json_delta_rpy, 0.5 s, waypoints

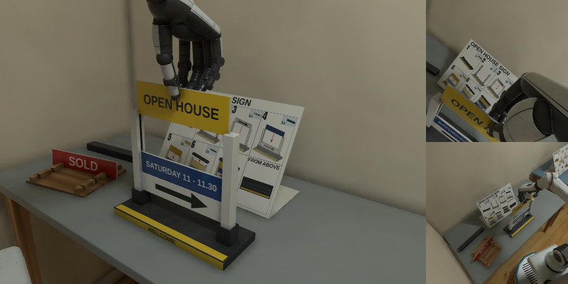R 509 69 333, -1 0 -100, 93 38 0, 0, tips 23 57 176, 30 78 177, 7 76 176, -18 85 173, -39 88 155. Base. Camera 161 -524 467, 56 76 -34, 81 -59 2

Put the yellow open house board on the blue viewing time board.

{"arm": {"position": {"x": -0.2, "y": 0.8, "z": -43.1}, "rotation": {"roll": 0.0, "pitch": 0.0, "yaw": 0.5}, "thumb": {"thumb_x": 2.2, "thumb_y": 26.8, "thumb_z": -10.9}, "index": {"index_x": -1.3, "index_y": -14.3, "index_z": -6.0}, "middle": {"middle_x": 0.3, "middle_y": -12.0, "middle_z": -5.9}, "ring": {"ring_x": 0.0, "ring_y": 0.5, "ring_z": 0.0}, "little": {"little_x": 0.0, "little_y": -0.2, "little_z": 0.0}}, "base": {"forward": -0.1, "left": 0.0, "turn_left": 0.0}}
